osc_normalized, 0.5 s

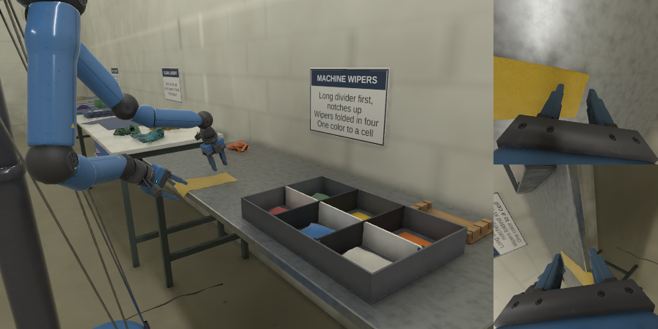R 365 -50 88, 81 14 -57, -57 1 -82, 50. L 656 213 57, 29 7 -95, 96 2 29, 45. Base. Camera -25 -1159 512, 49 82 -29, 85 -53 -5

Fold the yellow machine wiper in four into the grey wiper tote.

[0.000, 0.000, 0.000, 0.000, 0.000, 0.000, -0.06, -0.011, -0.005, 0.056, 0.000, 0.000, 0.000, -0.07, 0.000, 0.000, 0.000]
